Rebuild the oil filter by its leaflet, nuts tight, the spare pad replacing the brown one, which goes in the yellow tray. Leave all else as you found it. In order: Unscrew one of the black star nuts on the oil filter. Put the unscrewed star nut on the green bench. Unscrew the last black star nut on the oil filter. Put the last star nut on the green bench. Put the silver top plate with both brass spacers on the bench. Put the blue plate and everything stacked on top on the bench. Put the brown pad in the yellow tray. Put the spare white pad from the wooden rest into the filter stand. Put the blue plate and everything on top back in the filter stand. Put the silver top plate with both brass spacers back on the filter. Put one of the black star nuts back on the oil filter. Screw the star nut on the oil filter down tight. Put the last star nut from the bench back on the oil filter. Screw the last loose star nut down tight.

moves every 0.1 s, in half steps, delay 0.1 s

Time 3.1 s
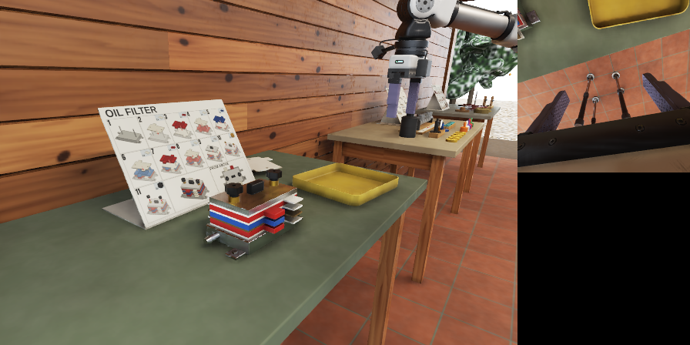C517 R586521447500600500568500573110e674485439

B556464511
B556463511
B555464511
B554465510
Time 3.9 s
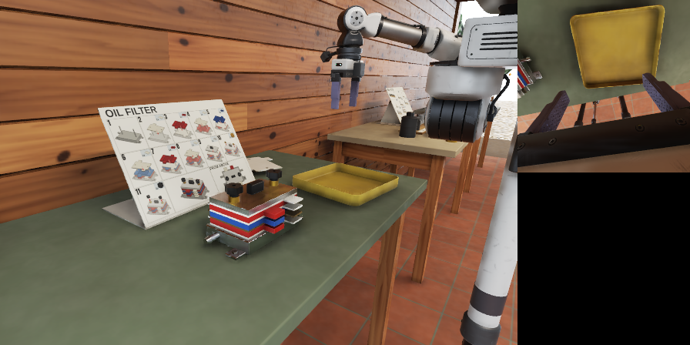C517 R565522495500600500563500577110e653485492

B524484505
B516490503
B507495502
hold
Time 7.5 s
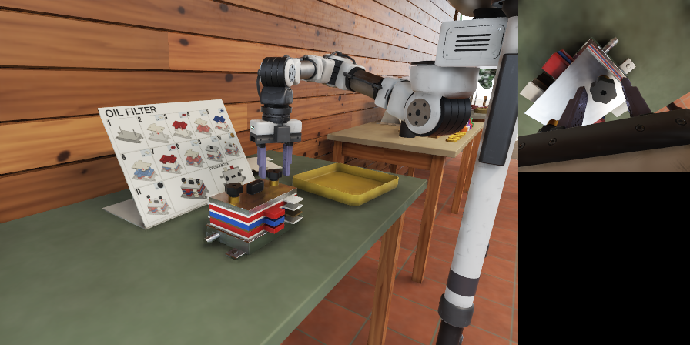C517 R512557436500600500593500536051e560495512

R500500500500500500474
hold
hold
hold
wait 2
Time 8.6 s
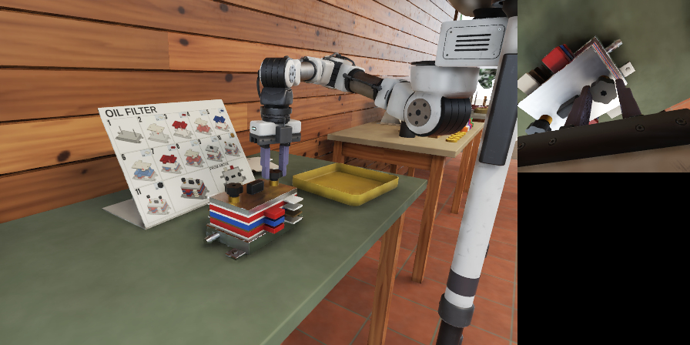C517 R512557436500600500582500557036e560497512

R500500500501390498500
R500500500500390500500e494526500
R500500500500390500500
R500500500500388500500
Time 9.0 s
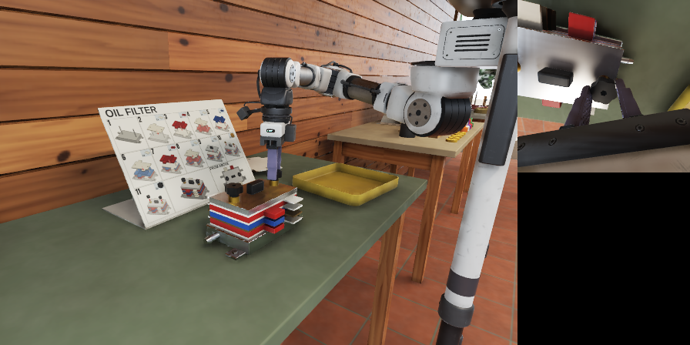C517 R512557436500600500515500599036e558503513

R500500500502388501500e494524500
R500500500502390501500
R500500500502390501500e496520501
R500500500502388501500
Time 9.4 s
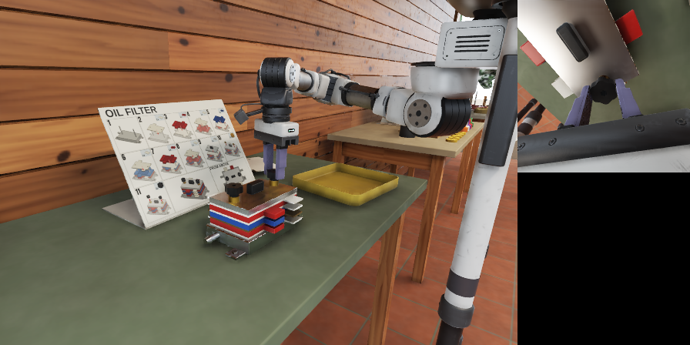C517 R512557436500600499437500578036e557509513

R500500500502388501500
R500500500502390501500e496508499
R500500500502390501500e505478504
R500500500502388501500e502482501
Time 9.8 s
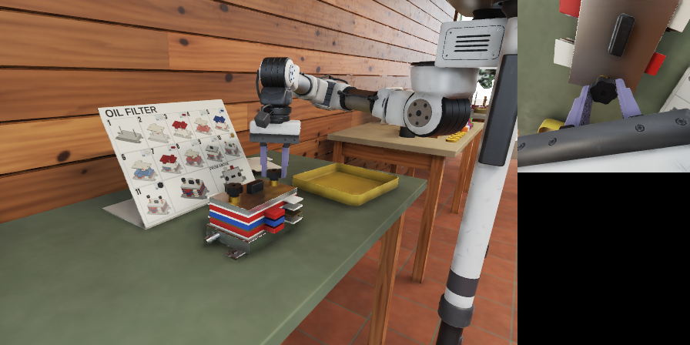C517 R512557436500600499400500506036e556513513

R500500500502388501500
R500500500499390502500e498516499
R500500500499390502500e506486502
R500500500500390500500e504484501
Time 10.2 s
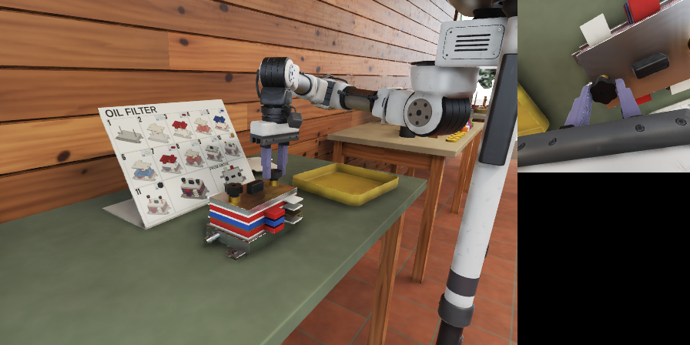C517 R512557436500600500428500430036e556513512

R500500500500390500500e501504502
R500500500500388500500
R500500500500388500500e500500500
R500500500500390500500e504484501
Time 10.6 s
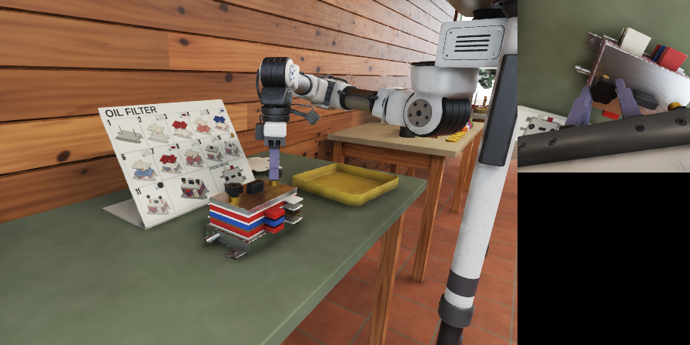C517 R512557436500600500503500400036e556513512

R500500500500398500510e502494501
R500500500500434500508
hold
hold
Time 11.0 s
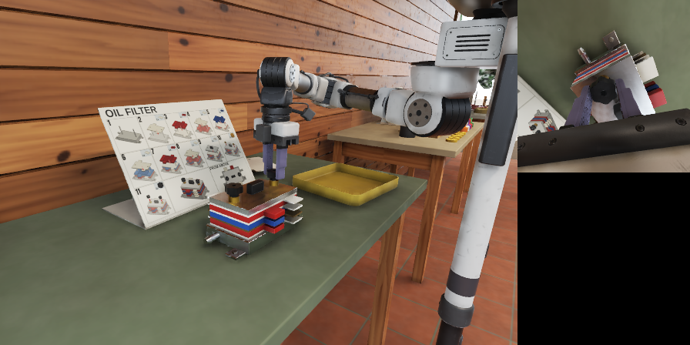C517 R512557436500600500559500419043e556512513

R500500500500508500500
R500500500500548500500e504484501
R500500500500592500500
R500500500500614500500e506476502
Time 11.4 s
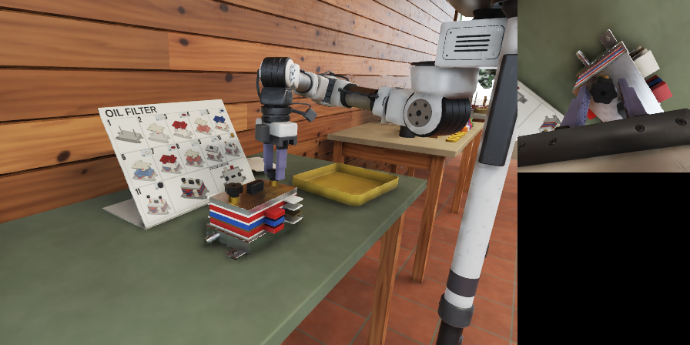C517 R512557436500600500538500407044e556510513

R500500500498618499500
R500500500498618499500e507470498
R500500500500618500500
R500500500500618500500e509466498
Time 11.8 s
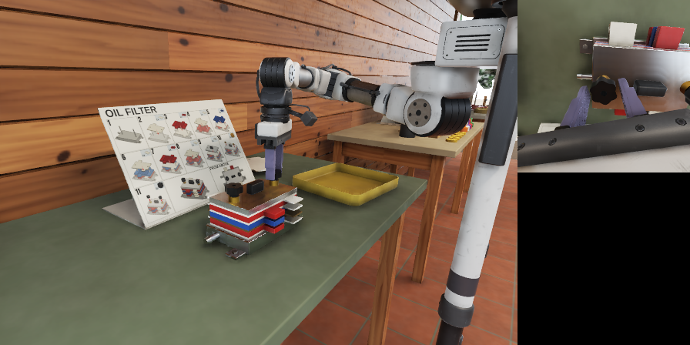C517 R512557436500600500453500412044e558505513

R500500500500616500500
R500498500500616500500e505468495
R500500500500618500500
R500500500500618500500e508464494
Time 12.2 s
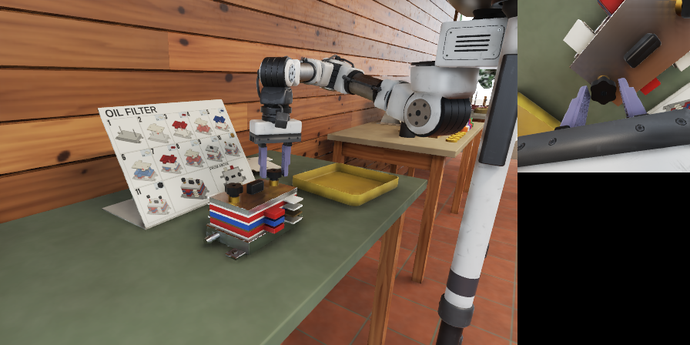C517 R512557436500600500402500480044e559498512

R500500500500618500500
R500500500500618500500e508460492
R500500500498616499500e505482497
R500498500500616500500e501500502
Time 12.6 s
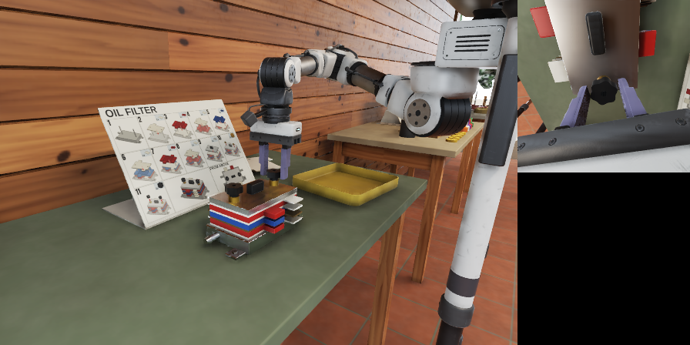C517 R512557436500600500422500563044e561490510

R498500499500618500500
R498500499500618500500e498502499
R500500500500616500500
R500500500500616500500e501500502
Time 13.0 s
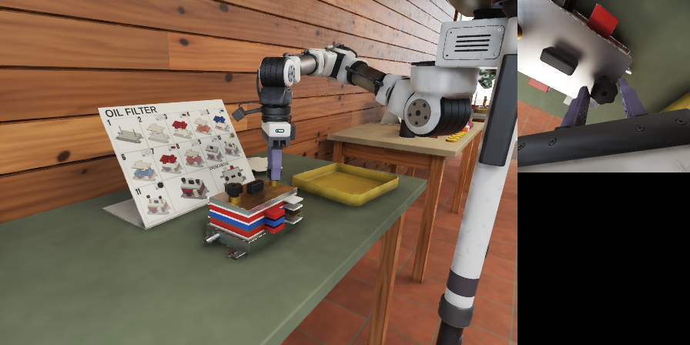C517 R512557435500600500498500600044e561490510

R500500500500618500500e499504502
R500500500499618502500
R500500500499618502500e501506502
R502500501500618500500
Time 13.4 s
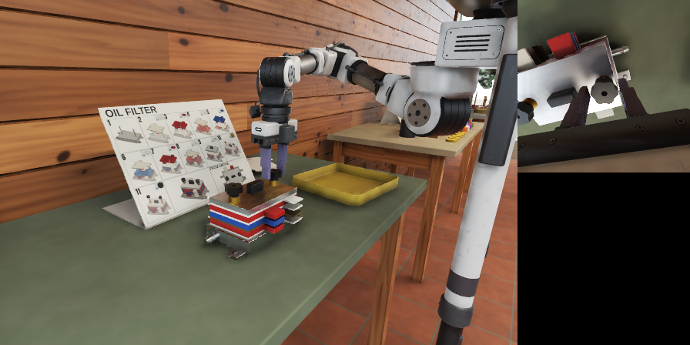C517 R512557436500600501576500565044e561489510

R500500500498608499482
R500500500500568500500
R500500500
R500500500500504500500
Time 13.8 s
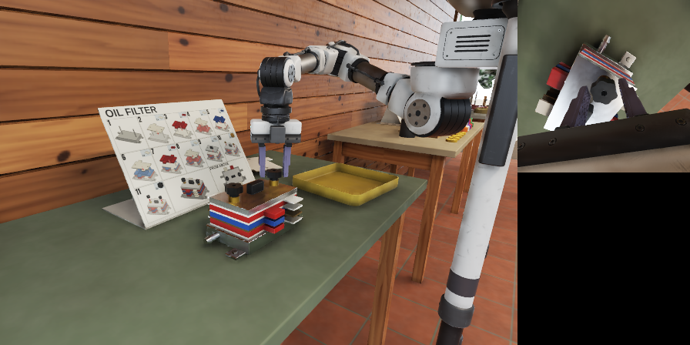C517 R512557436500600500600500508044e561487510

hold
hold
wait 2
R500500500500450500500
R500500500500402500500e493532509
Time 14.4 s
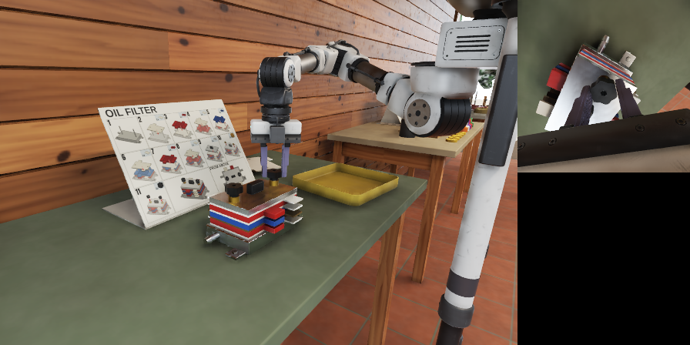C517 R512557436500600500600500507036e561487510

R500500500500384500500
R500500500500384500500e492538508
R500500500500384500500
R500500500500384500500e493532504
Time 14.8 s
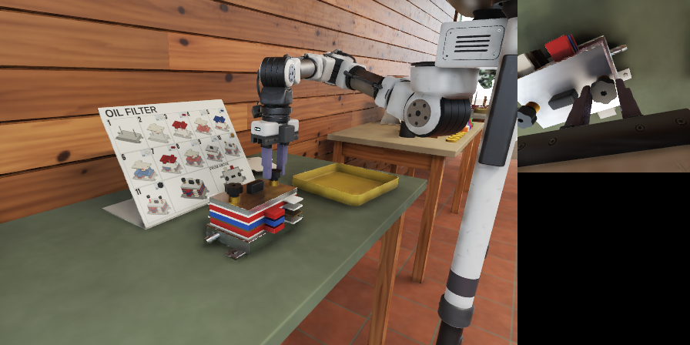C517 R512557436500600500565500576036e560495511

R500500500500382500500
R500500500500382500500e493530502
R500500500500384500500
R500500500500384500500e494528500
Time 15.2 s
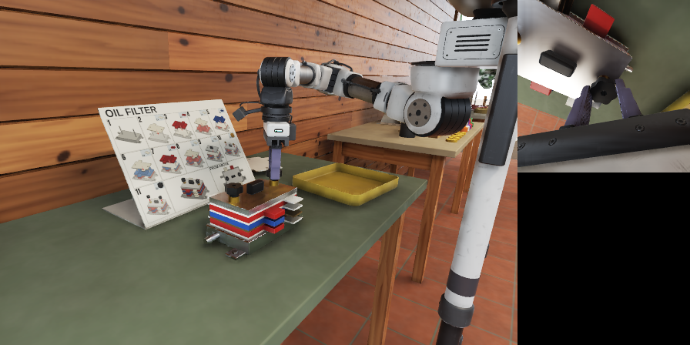C517 R512557436500600500484500599036e558502513

R500500500500382500500
R500500500500382500500e496524501
R500500500500384500500
R500500500500384500500
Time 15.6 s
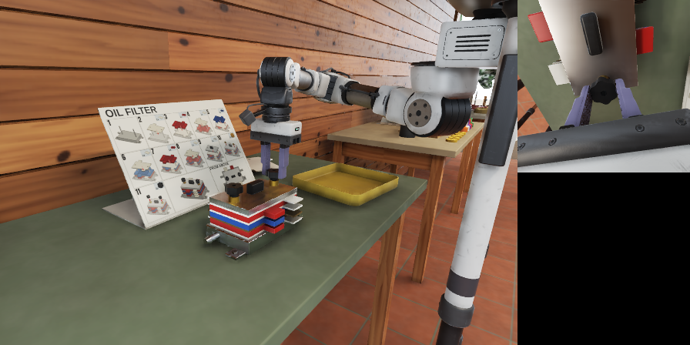C517 R512557436500600500414500551036e557508513

R500500500500382500500e494522498
R500500500500382500500e499494498
R500500500500384500500e504482501
R500500500500384500500
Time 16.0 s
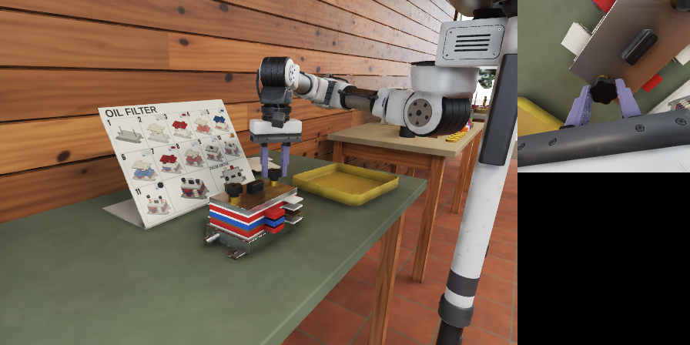C517 R512557436500600500406500466036e556512513

R500500500500382500500e496514499
R500500500500382500500e498504499
R500500500500384500500e504482501
R500500500500384500500
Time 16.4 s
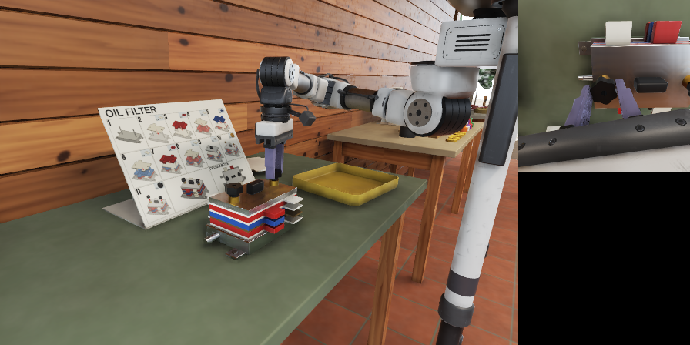C517 R512557436501600500465500406036e556512513

R500500500499382502500e498516499
R500500500499390502510
R500500500500432500508
R500500500500476500500
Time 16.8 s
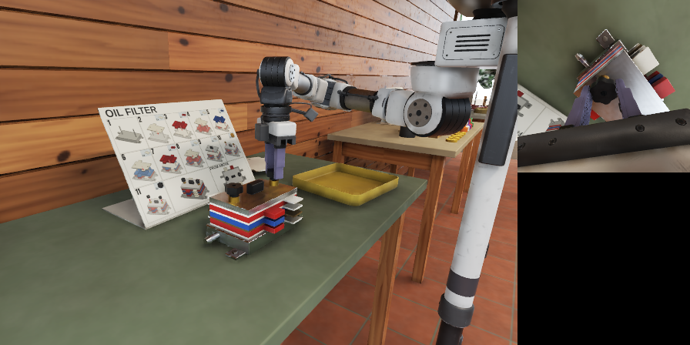C517 R512557436500600500548500412036e556514512

hold
hold
R500500500500500500500
R500500500500508500500
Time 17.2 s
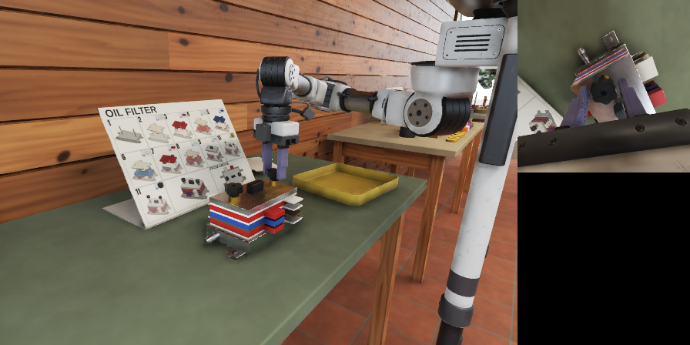C517 R512557436500600500557500418044e556515512

R500500500500548500500e504484501
R500500500500592500500
R500500500500614500500e508470502
R500500500500616500500
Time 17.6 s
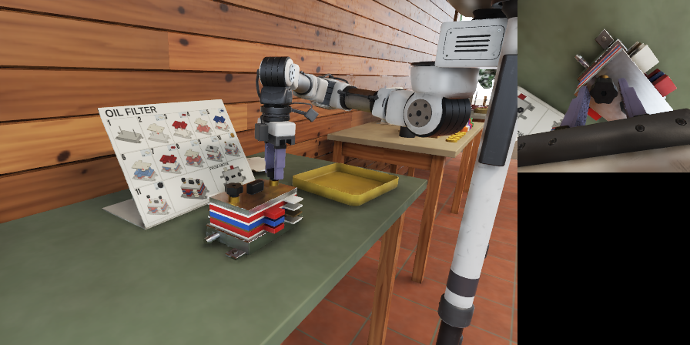C517 R512557436500600500525500403044e556512513

R500500500500616500500
R500500500500618500500e508474502
R498500499500618500500
R500500500500616500500e507468498
